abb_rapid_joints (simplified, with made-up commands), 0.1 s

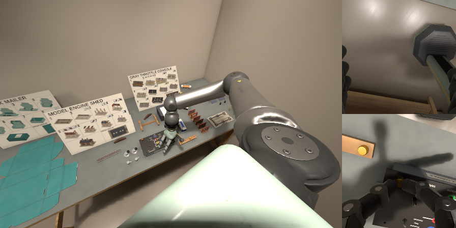R joints 76 52 -103 113 -71 -18 48, 416 -256 61, 0 -1 -100, -20 98 -1, 4, tips 0 -11 143, 23 90 139, 0 10 145, -23 89 139. L joints 12 145 -25 128 -48 37 -146, 317 484 383, 0 0 -100, 0 -100 0, 126, tips 0 76 145, 23 -74 147, 0 -74 147, -23 -74 147. Torso joints 868. Base. Head -34 49. Camera 117 -43 742, 54 -37 -75, -57 -82 0
T_ROB_R: MoveAbsJ [75.6,52.4,-103.1,113.3,-70.9,-17.9,47.6], v10, fine, tool0;
T_ROB_R: g_MoveTo 3.6;
T_ROB_R: Set_thumb [0.0,-11.1,143.4];
T_ROB_R: Set_index [23.0,90.4,139.0];
T_ROB_R: Set_middle [0.0,10.2,145.1];
T_ROB_R: Set_ring [-23.0,88.9,139.5];
T_ROB_L: MoveAbsJ [12.1,145.4,-25.4,128.2,-47.8,37.1,-146.4], v10, fine, tool0;
T_ROB_L: g_MoveTo 126.1;
T_ROB_L: Set_thumb [0.0,75.7,144.9];
T_ROB_L: Set_index [23.0,-74.1,146.5];
T_ROB_L: Set_middle [0.0,-74.1,146.5];
T_ROB_L: Set_ring [-23.0,-74.1,146.5];
Set_torso [867.7];
Set_base [0.0,0.0,0.0];
Set_head [-34.5,48.7];

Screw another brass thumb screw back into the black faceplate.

T_ROB_R: MoveAbsJ [75.3,52.2,-103.3,112.8,-70.7,-18.0,47.0], v20, fine, tool0;
T_ROB_R: g_MoveTo 6.3;
T_ROB_R: Set_thumb [0.0,-13.0,143.6];
T_ROB_R: Set_index [23.0,89.1,140.0];
T_ROB_R: Set_middle [0.0,11.2,145.1];
T_ROB_R: Set_ring [-23.0,88.7,139.7];
T_ROB_L: MoveAbsJ [12.1,145.4,-25.3,128.2,-47.8,37.2,-146.3], v10, fine, tool0;
